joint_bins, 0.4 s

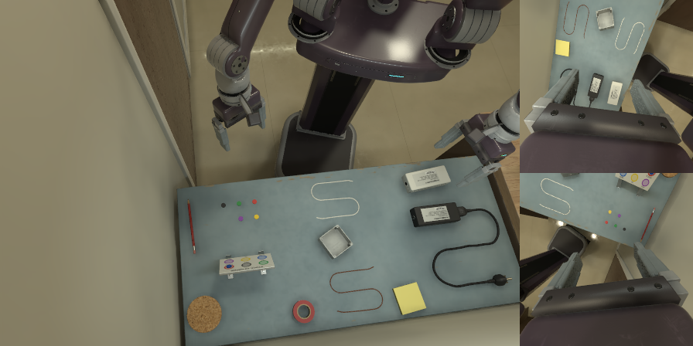R joints 24 18 4 111 21 42 92, 440 -303 348, 21 16 -96, 75 -66 5, 94. L joints 9 4 11 118 24 37 88, 422 187 368, 24 -21 -95, -89 -43 -13, 94. Torso joints 872. Base. Camera 808 -218 1124, -34 -3 -94, -19 98 4

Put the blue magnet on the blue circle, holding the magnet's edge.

135 142 133 119 156 126 102 222 127 129 128 127 127 128 129 255 128 128 128 128
